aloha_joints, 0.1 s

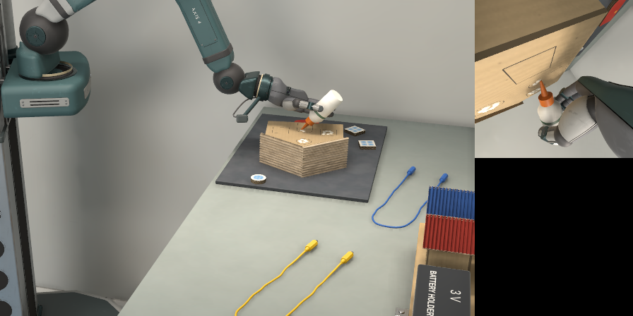R joints 16 45 110 -53 -110, 698 -225 135, 63 -77 3, 72 57 -39, 30, tips 15 24 124, 21 68 125, 4 70 125. Torso joints 648. Base. Camera 265 -1900 762, 13 91 -40, 99 -13 1
[0.284, 0.785, 1.927, -0.931, -1.917, 0.32, 0.015, 0.024, 0.124, 0.021, 0.068, 0.125, 0.004, 0.070, 0.125, 0.648, 0.000, 0.000, 0.000]

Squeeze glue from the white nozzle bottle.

[0.256, 0.781, 1.934, -0.935, -1.917, 0.16, 0.015, 0.035, 0.122, 0.020, 0.061, 0.124, 0.004, 0.065, 0.124, 0.648, 0.000, 0.000, 0.000]
